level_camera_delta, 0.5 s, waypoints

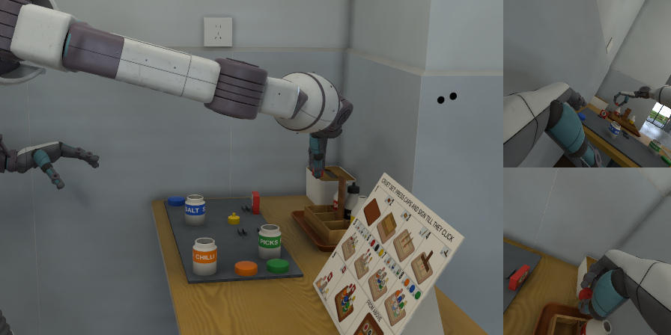R 200 519 2020, 0 99 15, 6 -15 99, 23, tips 22 36 153, 34 78 154, 8 81 155. L -477 534 1982, 85 38 -37, -49 29 -82, 119, tips 21 14 152, 30 -130 154, 6 -130 154. Base. Camera 672, 1 25 97, 100 -2 0

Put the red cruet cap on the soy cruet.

R573484472506500499485t502515496i499494499m500493498 L500499500500500501500i500500500m500500500 B500500500
